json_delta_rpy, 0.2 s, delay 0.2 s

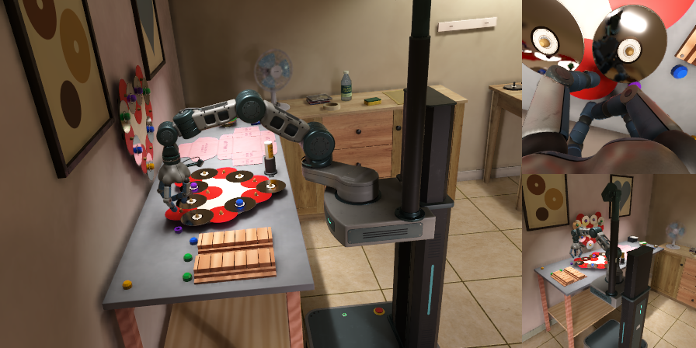R 682 -73 78, 2 1 -100, 41 91 2, 42, tips 0 -31 157, -20 0 132, 0 30 158, -38 0 158. Base. Camera 390 1329 793, -1 -91 -41, -100 5 -9

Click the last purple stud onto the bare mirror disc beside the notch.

{"arm": {"position": {"x": 0.9, "y": 11.9, "z": -4.8}, "rotation": {"roll": 0.1, "pitch": 0.0, "yaw": 13.2}, "index": {"index_x": -1.2, "index_y": 0.0, "index_z": -2.9}}}
